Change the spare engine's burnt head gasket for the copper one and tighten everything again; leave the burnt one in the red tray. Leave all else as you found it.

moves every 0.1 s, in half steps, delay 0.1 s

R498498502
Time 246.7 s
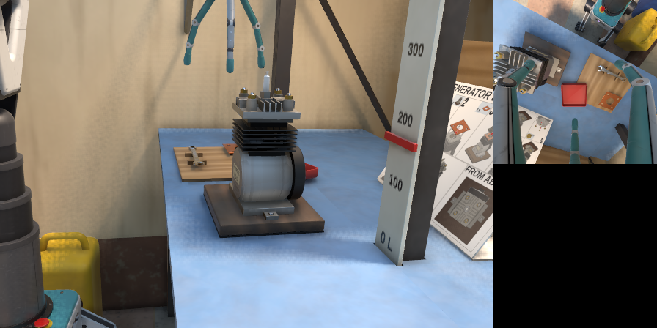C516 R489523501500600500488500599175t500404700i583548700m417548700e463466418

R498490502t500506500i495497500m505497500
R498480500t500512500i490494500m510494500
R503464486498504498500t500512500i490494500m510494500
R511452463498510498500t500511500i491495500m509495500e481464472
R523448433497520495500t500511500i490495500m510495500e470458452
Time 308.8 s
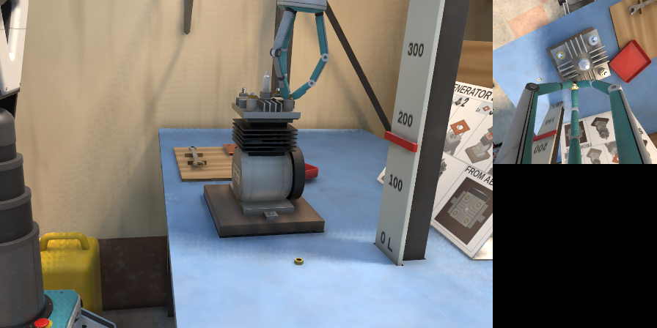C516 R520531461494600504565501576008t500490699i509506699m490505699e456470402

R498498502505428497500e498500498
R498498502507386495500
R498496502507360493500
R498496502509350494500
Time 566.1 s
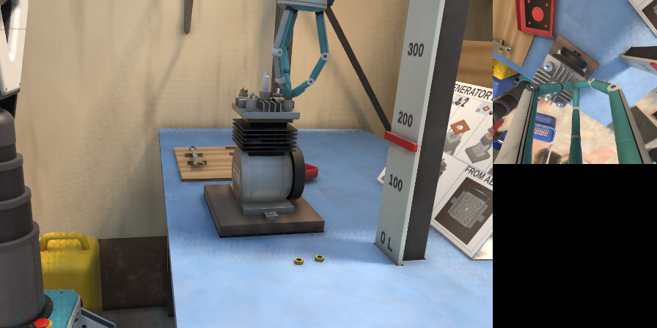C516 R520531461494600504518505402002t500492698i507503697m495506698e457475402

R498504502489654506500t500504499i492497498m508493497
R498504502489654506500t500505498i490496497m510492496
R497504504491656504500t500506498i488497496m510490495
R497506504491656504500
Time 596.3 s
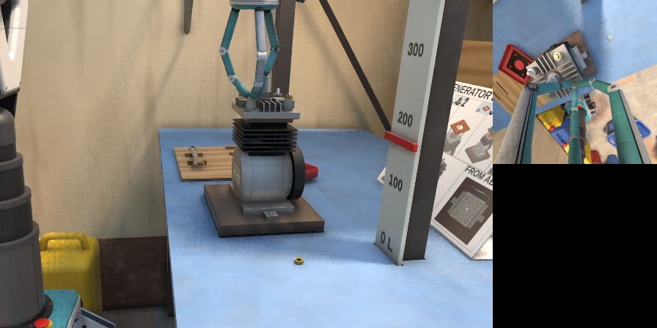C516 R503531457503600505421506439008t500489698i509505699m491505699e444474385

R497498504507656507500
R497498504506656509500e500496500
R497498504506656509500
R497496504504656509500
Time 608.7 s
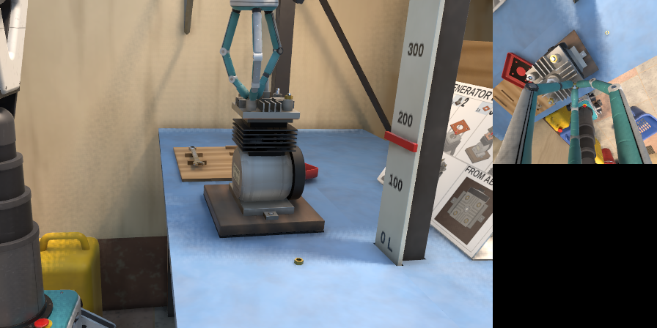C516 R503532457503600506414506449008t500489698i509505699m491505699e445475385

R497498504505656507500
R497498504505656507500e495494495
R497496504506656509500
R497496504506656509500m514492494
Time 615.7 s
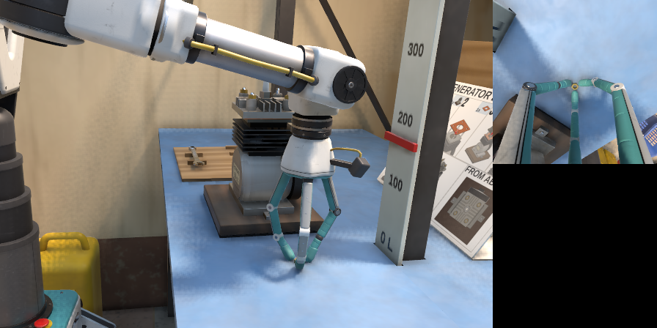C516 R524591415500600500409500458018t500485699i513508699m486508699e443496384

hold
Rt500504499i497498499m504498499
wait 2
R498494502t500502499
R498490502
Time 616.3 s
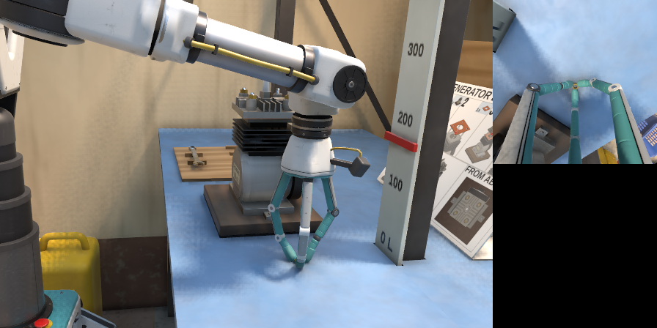C516 R524591415500600500409500458010t500490700i510506700m489506700e443496384

R498480502
R498470502
R498472502
R498480502
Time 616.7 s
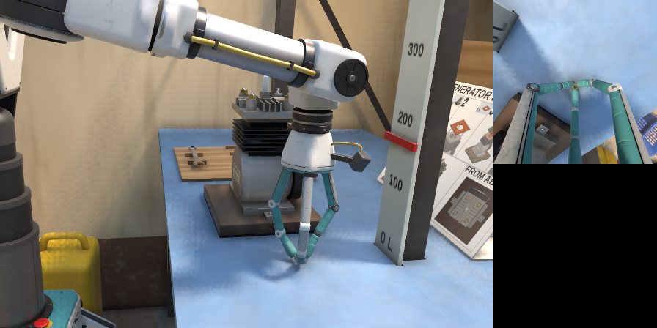C516 R524589415500600500409500458010t500490699i510506700m489506700e443495384

hold
hold
hold
R497484506500490500500
R496470511500476500500
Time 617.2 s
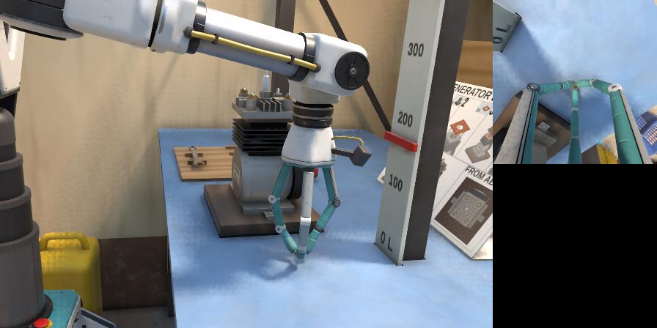C516 R524587415500600500409500458010t500490699i510506700m489506700e443494383

R496440524500450500500
R494412533500424500500
R492384543500400500500
R491368549500386500500
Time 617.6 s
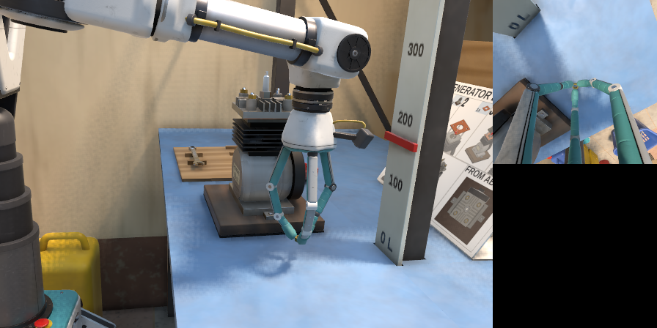C516 R524580418500600500421500439010t500490699i510506700m489506700e443492383

R490358553500376500500i496499499
R490356553500374500500
R490354555500372502500e515442519
R490354555498372502500e516440523
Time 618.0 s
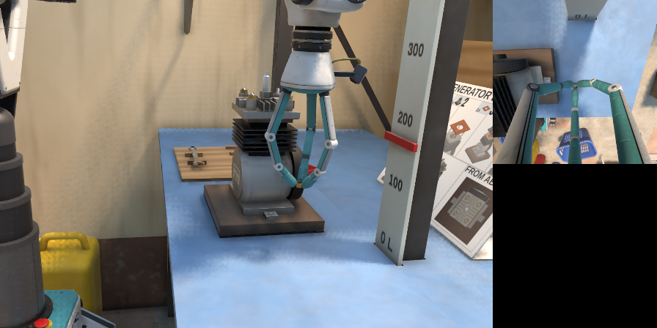C516 R523555427501600500484501401010t500490699i510507700m489506700e444482384

R489356561498370502500
R487364571500370500500
R484378587500372502500
R481396604500372500500i497497499
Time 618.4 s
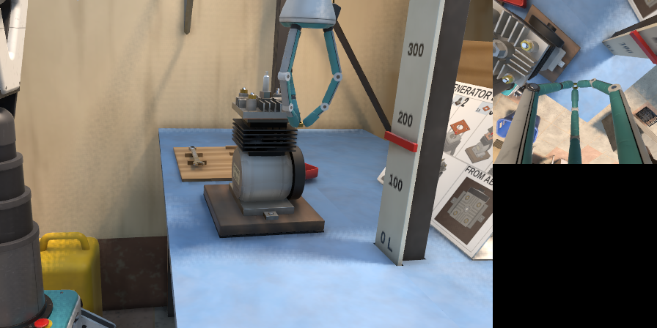C516 R522533437500600500554500416010t500490699i510507700m489506700e448473390

R479418624500372500500
R477436636500370500500
R475452644500370502500
R477466644500374500500
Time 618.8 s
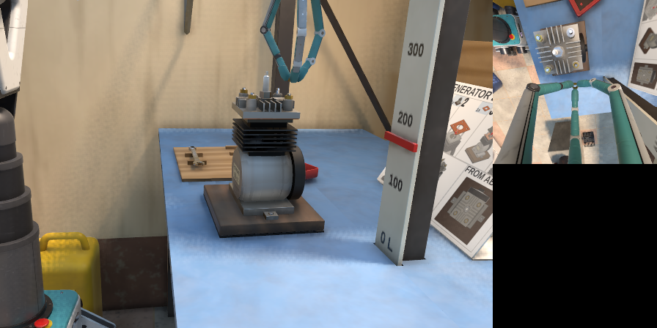C516 R519521454500600500593500464010t500490699i510506700m489506700e453469398

R479496624500392500500
R482528596500416500500
R487546559500448500500
R493546529
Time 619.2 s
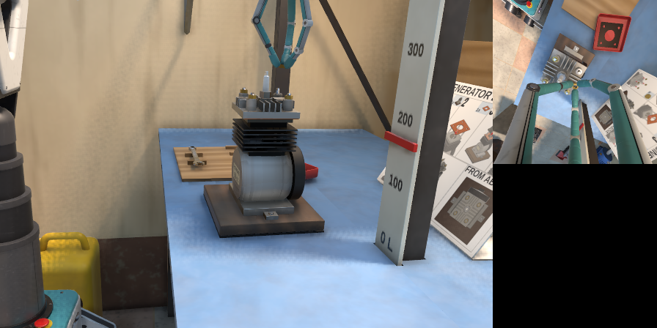C516 R516519475500600500597500526010t500490699i510506700m489506700e459467409

R496530509
Re499502496
hold
hold
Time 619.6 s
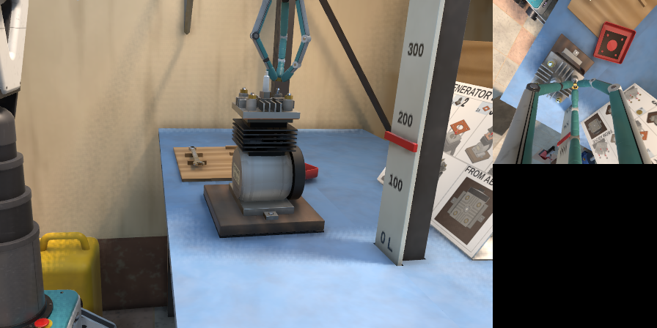C516 R516525478500600500593500537010t500490699i510506700m489506700e460470410

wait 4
R497498504
hold
hold
hold
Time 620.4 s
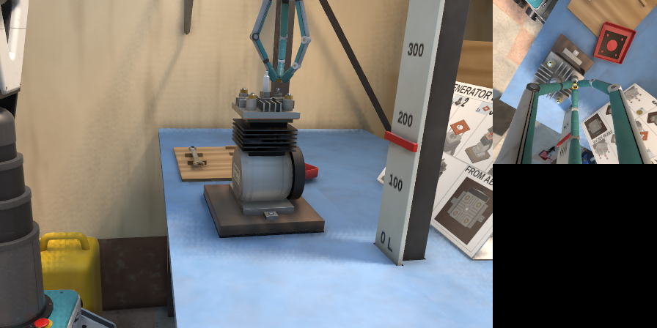C516 R516525478500600500593500537010t500490699i510506700m489506700e460469410

R498502502500490500500
R498506502500482500500
R497510504500476500500
R497510504500476500500
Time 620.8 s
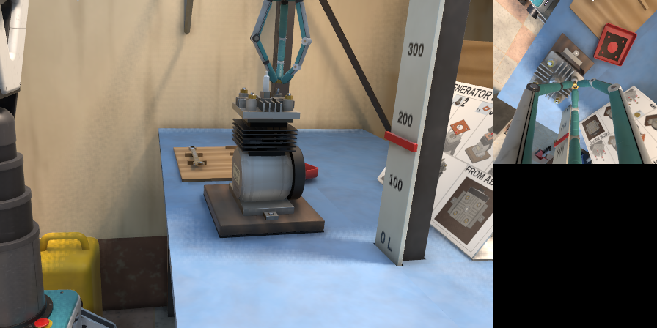C516 R516526478500600500591500542010t500490699i510506700m489506700e460470410

R495510503500482500500
R495508503
R498506502
R498506502
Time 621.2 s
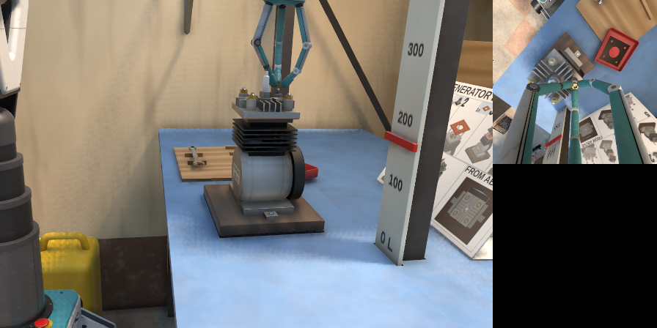C516 R516528478500600500586500550010t500490699i510506700m489506700e460471410

hold
R498504502
hold
R498504502
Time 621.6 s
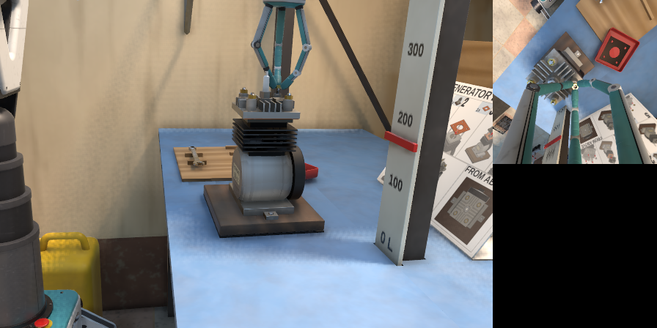C516 R516529478500600500586500551009t500490699i509505699m490506700e460471410

Rt500502500
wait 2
Rt500501500m501499500
Rt500500499m500499500
Rt500499500i501501500m499500500
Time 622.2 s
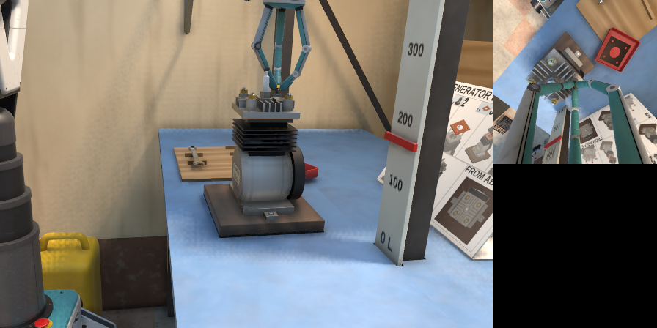C516 R516529478500600500586500550006t500491699i507504699m491506699e460472410

Rt500498500i502501500m498501500
Rt500497500i503502500
Rt500497500i503502500m497502500
Rt500497500i503502500
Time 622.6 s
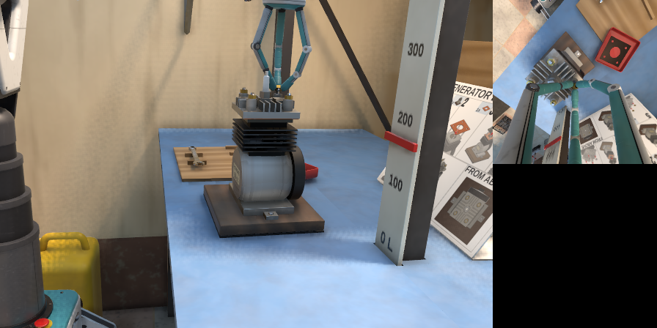C516 R516530478500600500586500550010t500489699i509505699m489507700e460472410

R498496502t500497500i503502500
Ri503501501
Ri502501501
R498498502498498500500
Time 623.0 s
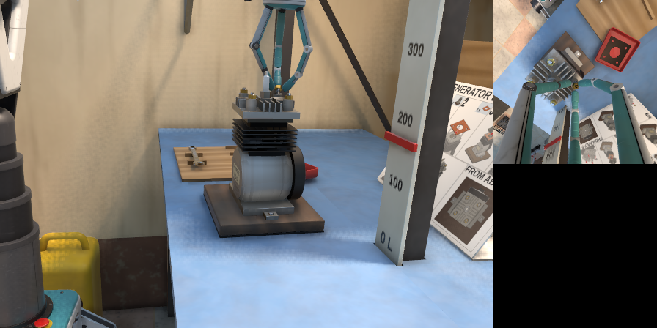C516 R516530478500600500586500550018t500485699i513507699m486508700e460472410

R497500504495498503500
R499502504491500504500
R499504506489500506500
R499504504491500504500t500504500i495497500m504497500
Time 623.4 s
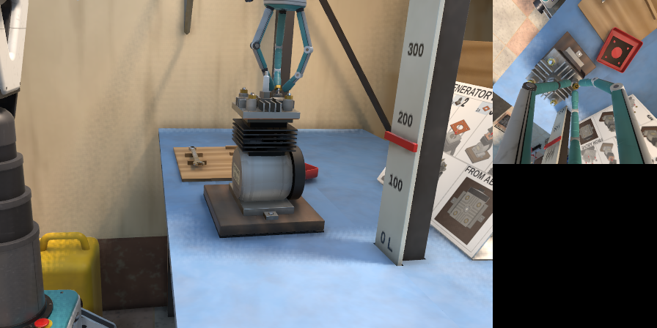C516 R516530478498600497586503551018t500485699i514508700m486508700e461471412

hold
R498500502498500502500t500504500m504497500
Rt500501499i496498498m503498498
R498498502t500505498i490494496m509495496
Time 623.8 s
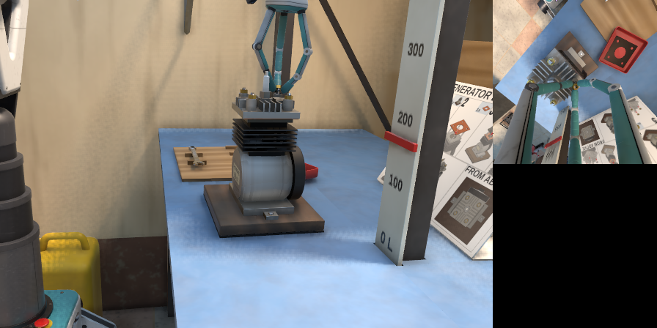C516 R516531478496600495586506551012t500488699i511506700m489506700e462471414

Rt500510496i485491493m514492494
R498498502498526498500t500511496i484491493m515492494
R498498502497572495500
R498500502495616493500i487494495m512493495
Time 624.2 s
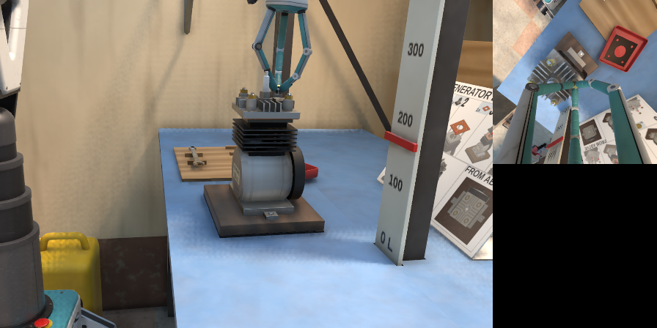C516 R516531478496600494589506545004t500491697i508504698m493505698e462471415

R496500501494642491500m512492495
R496500501494650491500
R496498501494654491500t500507498m511491495
R496500501494654491500
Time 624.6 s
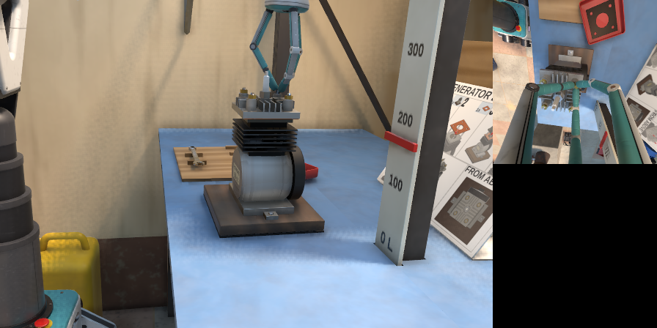C516 R516531478496600494596502470004t500492697i508504698m494507698e462471415

R496500501496656491500t500506498m510489495e498494498
R494500501496656491500
R494500501496656491500i486494494m508488495
R493500503494656491500
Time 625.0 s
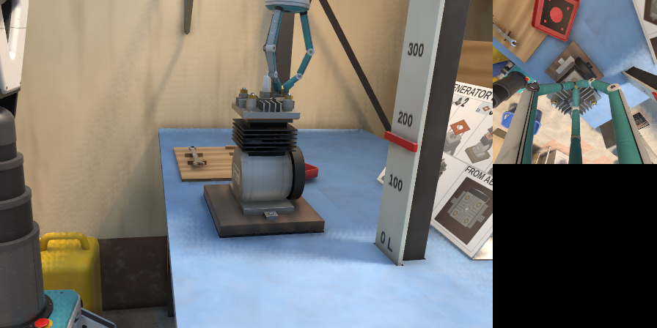C516 R516530478496600494539496408004t500492697i509504699m495506698e462470415

R495500505494654491500i484495494m507489496
R495500505494654491500
R497502506494654491500m507493497
R497502506496656491500
